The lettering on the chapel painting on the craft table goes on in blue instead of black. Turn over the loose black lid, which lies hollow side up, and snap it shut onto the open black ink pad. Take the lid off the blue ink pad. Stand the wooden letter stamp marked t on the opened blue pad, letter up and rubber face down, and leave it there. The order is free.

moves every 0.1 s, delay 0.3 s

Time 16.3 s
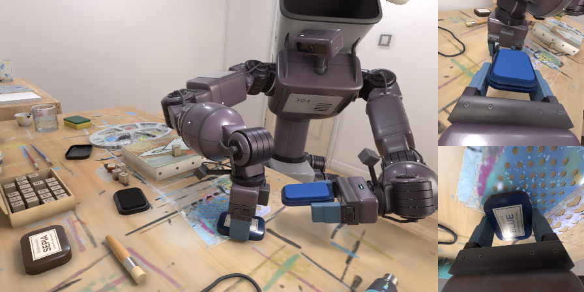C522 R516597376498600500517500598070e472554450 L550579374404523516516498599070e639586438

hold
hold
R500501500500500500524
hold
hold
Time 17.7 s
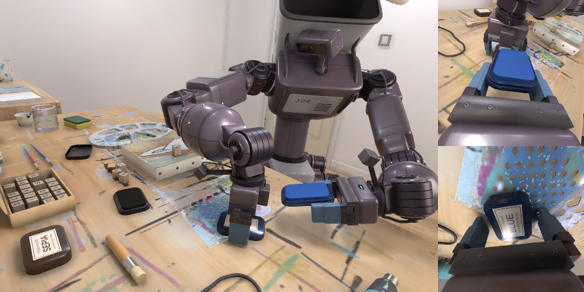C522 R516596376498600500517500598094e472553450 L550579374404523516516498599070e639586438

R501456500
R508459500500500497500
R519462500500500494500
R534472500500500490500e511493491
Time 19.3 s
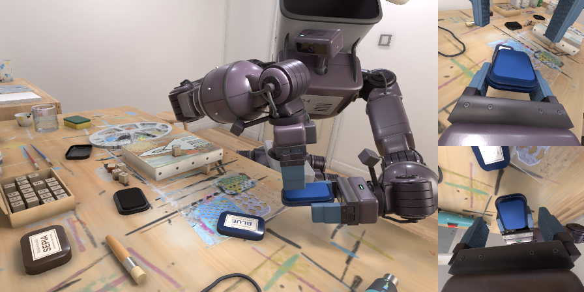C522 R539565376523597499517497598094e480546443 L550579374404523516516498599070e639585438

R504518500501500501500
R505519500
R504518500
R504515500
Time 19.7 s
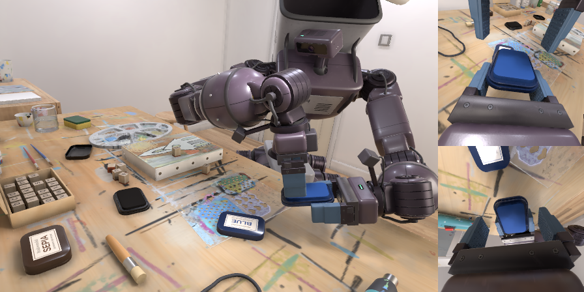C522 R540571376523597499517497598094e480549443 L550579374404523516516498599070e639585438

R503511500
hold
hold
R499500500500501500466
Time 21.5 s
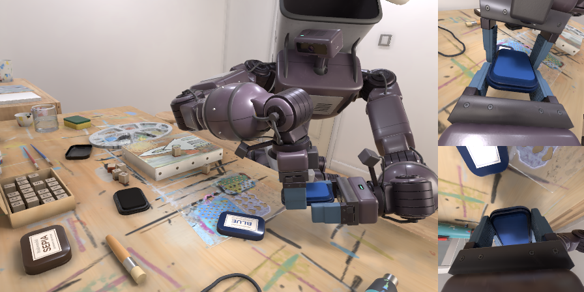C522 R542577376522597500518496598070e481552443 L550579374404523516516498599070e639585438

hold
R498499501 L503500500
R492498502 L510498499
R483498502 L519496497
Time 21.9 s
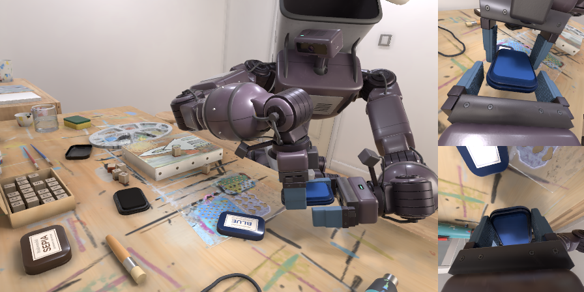C522 R542577376522597500518496598070e481552443 L550579374404523516516498599094e639585438

R472498502500502501500 L526493495
R463499501501505502500 L529493494
R453502497501510504500e480491514 L526493495
R447505494502514505500 L519495497
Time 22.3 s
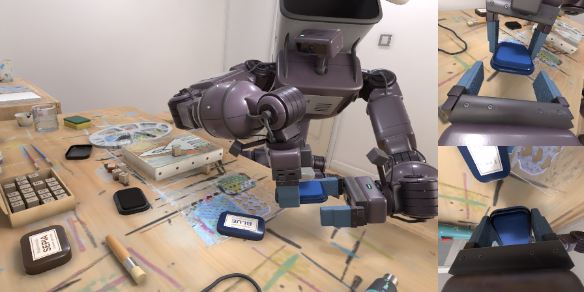C522 R536577377522598499519496598070e477552446 L556578373404523516516498599094e643586438

R444506493502515506500 L510498499
R444507493502515506500
R444507492502515506500
R443506493502516506500
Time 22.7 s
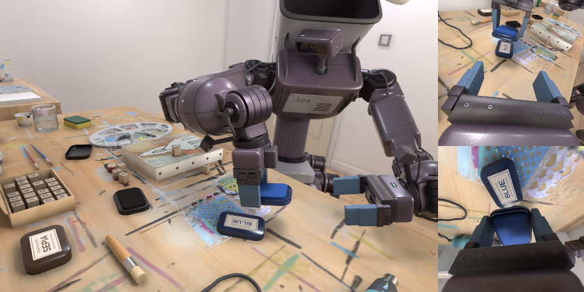C522 R516578375516599498535496593070e470549451 L564575371404523516516498599094e648586438

R444505493502516506500
R444506493502516507500e494492505
R445507493502515506500
R450511493501514506500
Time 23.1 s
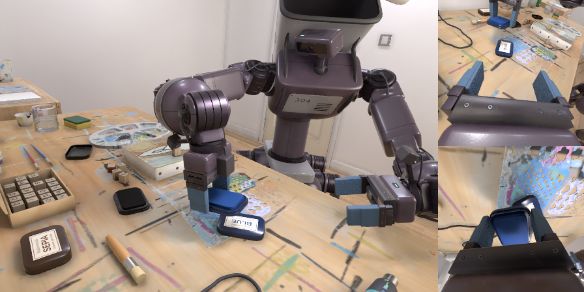C522 R490581372506600499557497582070e466547455 L564576372404523516516498599094e648586438

R464524496501510504500
R479534497501506503500
R492535499
R498526499
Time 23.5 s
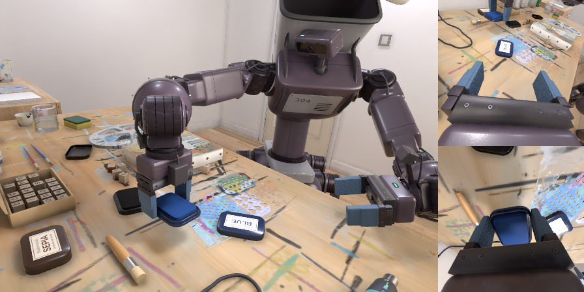C522 R474586370500600501570499572070e465546455 L564575372404523516516498599094e648586438

R501517500
R500510500
R500506500
hold
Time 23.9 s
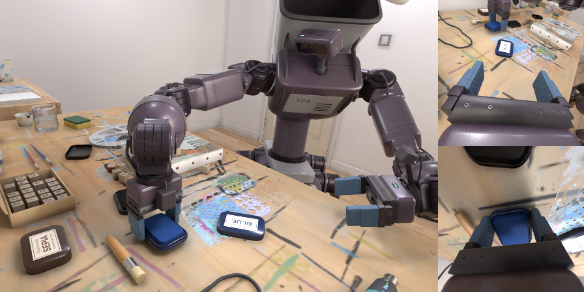C522 R471597369499600501571500570070e466551455 L564576372404523516516498599094e648586438

hold
hold
R500501500500500500524
hold
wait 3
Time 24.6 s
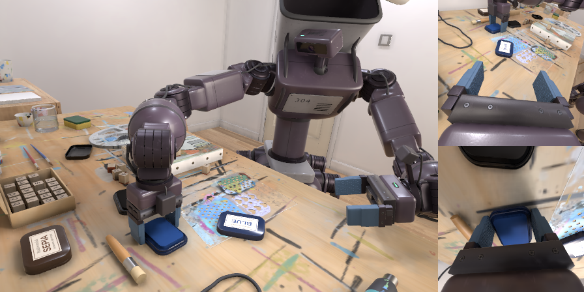C522 R471598369499600501571500570070e466552455 L564576372404523516516498599094e648586438

hold
R501500500
R500492500
R500481500
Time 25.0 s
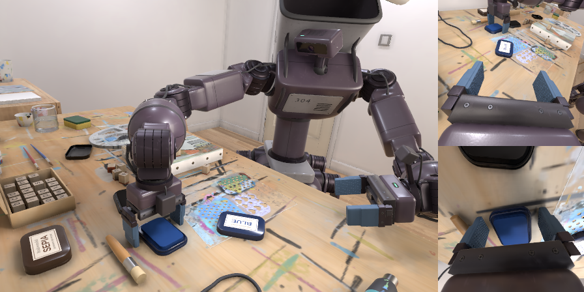C522 R471598369499600501571500570094e466552455 L564576372404523516516498599094e648586438

R499466501
R498459503e495480502 L500499500
R488463513500502500500
R476474525501505501500
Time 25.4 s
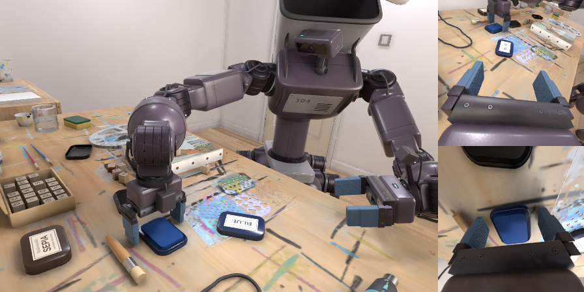C522 R471592370499600501571500570094e466549455 L564576372404523516516498599094e648586438

R466487536502506501500
R463494539502507501500 L500500500
R462498541503507500500
R462498541503507500500
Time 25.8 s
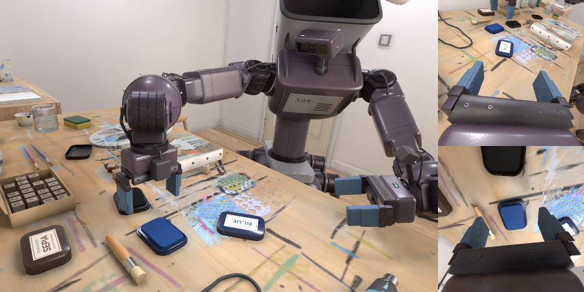C522 R463580378498600502575500567094e458542463 L564576371404523516516498599094e648586438

R462498541503507501500
R462499541502507501500
R462499541502507501500
R462500541502507501500
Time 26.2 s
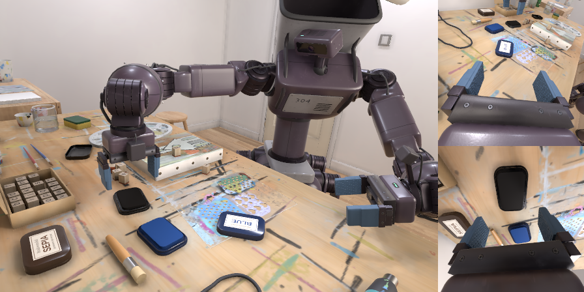C522 R450580393498600505580499560094e448537479 L564576371404523516516498599094e648586438

R462500541503507501500
R461500541503507501500
R461500540503507501500
R462501540503507501500
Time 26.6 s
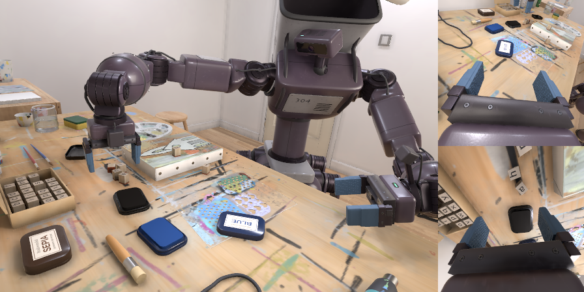C522 R435579409496600508585499552094e443526493 L564576371404523516516498599094e648586438

R462502540503507502500
R461502541503507502500
R461502541502508502500e503479516
R461502540502508502500
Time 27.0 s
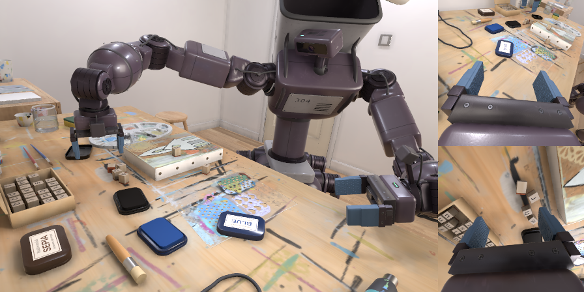C522 R420580425496599513590498543094e443514503 L564576371404523516516498599094e648586438

R461503539503507502500
R461503540504507502500
R466503535503506501500
R472502529502505501500
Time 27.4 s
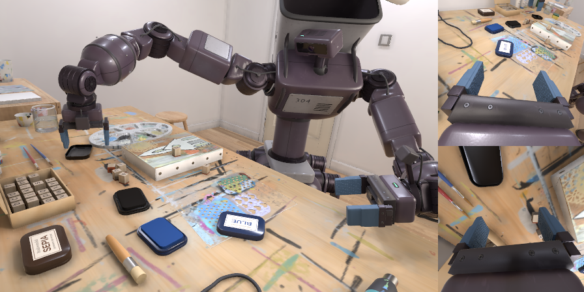C522 R404581442495599516594499533094e444507508 L564576371404523516516498599094e648586438

R483501517501503501500
hold
hold
hold
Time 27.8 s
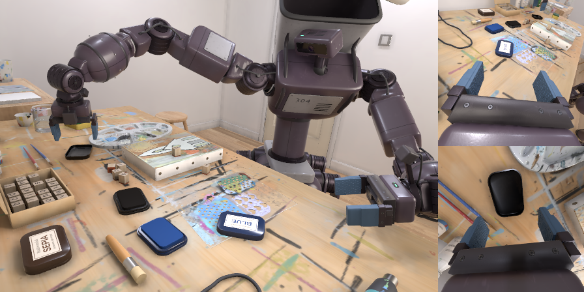C522 R391582455495598520597500526094e444505509 L564576371404523516516498599094e648586438

hold
R501508501
R502516502
R502523502
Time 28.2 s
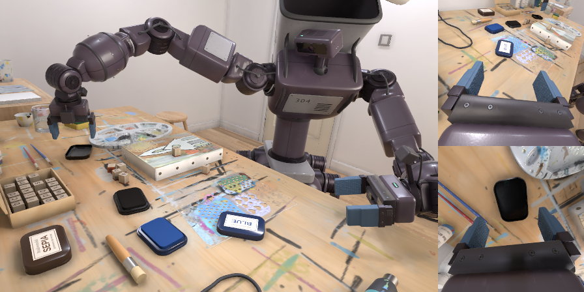C522 R391582456495598520597500525094e444505509 L564576371404523516516498599094e648586438

R501523501
R501521501
R500519500
R500516500
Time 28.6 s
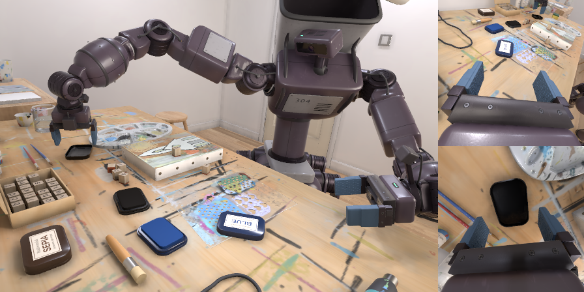C522 R391590456495598520597500525094e443508508 L564576371404523516516498599094e648586438

R500512500
R500507500
hold
hold
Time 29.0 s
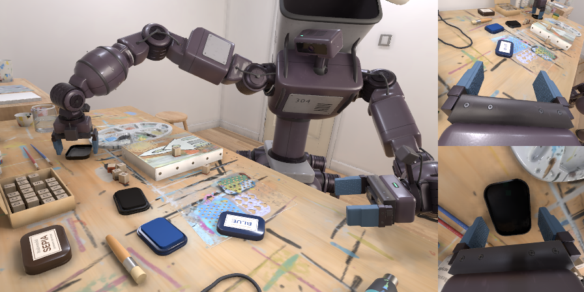C522 R391596456495598520597500525094e443511507 L564576371404523516516498599094e648586438

hold
R500500500500500500466
hold
R500500500
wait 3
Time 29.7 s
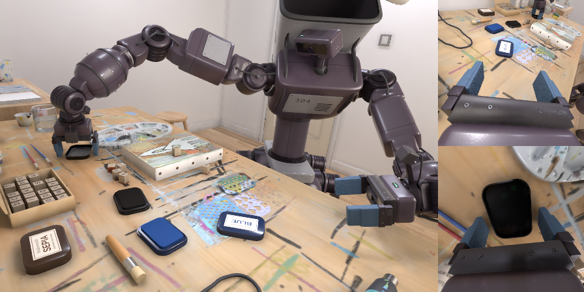C522 R391597456495598520597500525094e443511507 L564576371404523516516498599094e648586438

hold
hold
hold
hold
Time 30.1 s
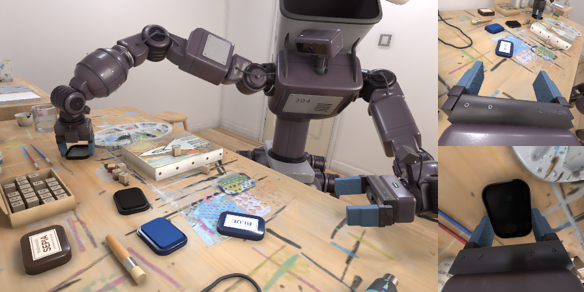C522 R391596456495598520597500525070e443511507 L564576371404523516516498599094e648586438

R500498500 L498499501
R500489500 L490494505499500501500
R501476500 L480489509498499502500
R502463500500501500500 L469483515497499503500
R506457498500503500500 L463480518497499504500
R517463491500509499500 L458479521497499505500
R529473484500515498500 L457480521497498505500
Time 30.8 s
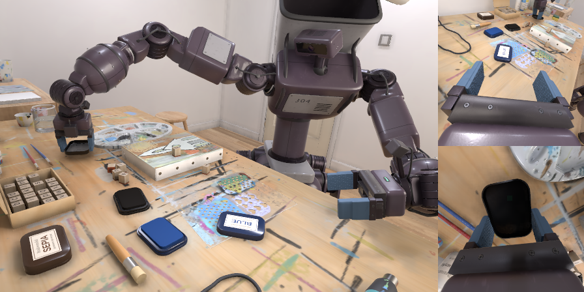C522 R392588456495598520597500525070e444507509 L557572375403521515515500599094e645587438

R536483480500519498500 L457483522497498504500
R538490479500520498500 L457484522497498504500
R539493479500520498500 L457485523497499505500
R539494479500520497500 L458488523498499505500e477500506
